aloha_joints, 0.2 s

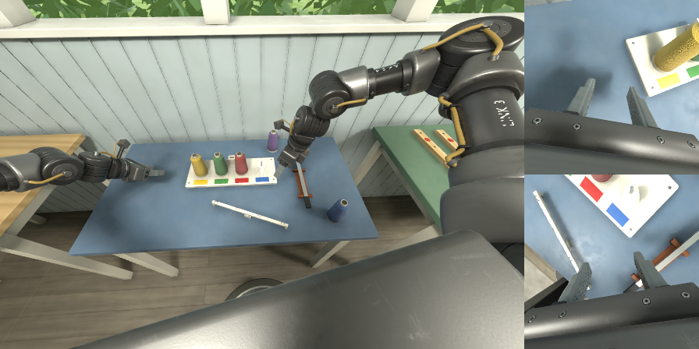R joints 107 37 -117 117 -54 1 -54, 496 -187 163, 12 25 -96, 69 -71 -10, 66. L joints 92 46 -121 87 -19 2 -88, 665 287 93, 48 -43 -76, -66 -75 0, 50. Torso joints 710. Base. Head -14 52. Camera 123 -18 639, 60 -15 -79, -25 -97 0
[1.597, 0.806, -2.116, 1.525, -0.339, 0.035, -1.542, 0.46, 1.875, 0.640, -2.042, 2.048, -0.934, 0.021, -0.948, 0.60, 0.710, 0.000, 0.000, 0.000, -0.249, 0.905]

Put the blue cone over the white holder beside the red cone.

[1.597, 0.807, -2.116, 1.527, -0.339, 0.033, -1.542, 0.46, 1.895, 0.827, -2.075, 2.157, -0.901, 0.056, -1.259, 0.60, 0.710, 0.000, 0.000, -0.001, -0.248, 0.905]
